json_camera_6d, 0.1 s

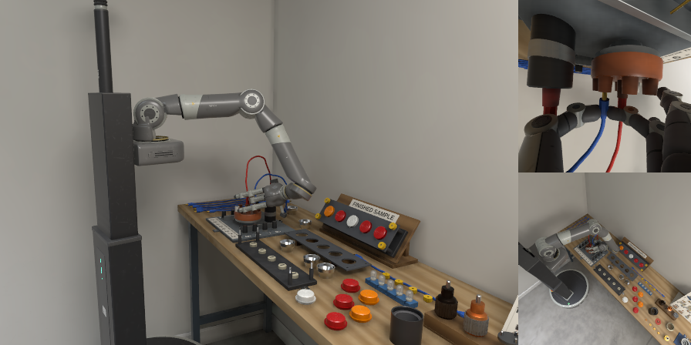R -17 118 1789, -69 19 70, -68 14 -72, 7, tips 0 -18 156, 30 96 176, 0 13 159, -30 95 176. Base. Camera 558, 1 -98 -18
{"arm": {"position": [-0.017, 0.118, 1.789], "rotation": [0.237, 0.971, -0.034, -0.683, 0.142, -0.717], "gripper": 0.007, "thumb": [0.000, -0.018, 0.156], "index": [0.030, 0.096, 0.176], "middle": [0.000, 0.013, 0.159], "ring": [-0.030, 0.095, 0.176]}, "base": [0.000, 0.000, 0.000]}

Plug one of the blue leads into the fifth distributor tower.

{"arm": {"position": [-0.011, 0.123, 1.785], "rotation": [0.238, 0.971, -0.036, -0.677, 0.139, -0.722], "gripper": 0.000, "thumb": [0.000, -0.001, 0.147], "index": [0.030, 0.095, 0.176], "middle": [0.000, -0.016, 0.138], "ring": [-0.030, 0.095, 0.176]}, "base": [0.000, 0.000, 0.001]}
